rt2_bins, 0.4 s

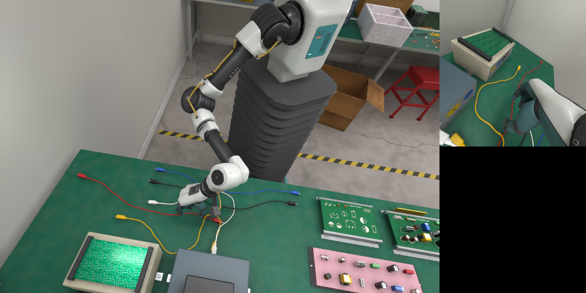R 298 -556 109, 16 -4 -99, -50 -86 -5, 28, tips 15 17 124, 15 78 125, 6 43 74, -10 41 66, -21 39 60. Base. Camera 588 -650 870, -53 32 -78, 42 90 8

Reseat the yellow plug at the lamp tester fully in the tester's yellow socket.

0 127 142 128 118 130 187 231 128 134 128 128 121 128 128 128 128 128 128 128 128 128 128 128 128 128
